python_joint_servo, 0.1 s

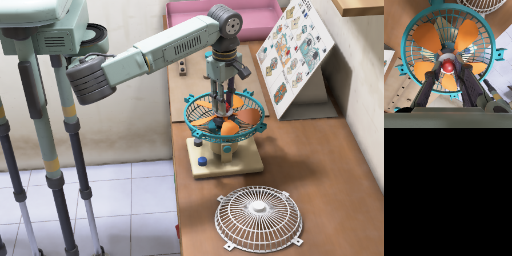R joints 82 113 -72 111 -63 97 81, 615 -147 189, 0 0 -100, -72 -69 0, 29. Torso joints 609. Base. Camera 578 -1473 1084, -3 81 -59, 100 2 -3
arm.servo_j([1.435, 1.966, -1.265, 1.943, -1.093, 1.692, 1.409])
arm.gripper.move(0.029)
torso.move(0.609)
base.move(0.000, 0.000, 0.000)

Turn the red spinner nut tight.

arm.servo_j([1.440, 1.974, -1.269, 1.939, -1.081, 1.682, 1.898])
arm.gripper.move(0.001)
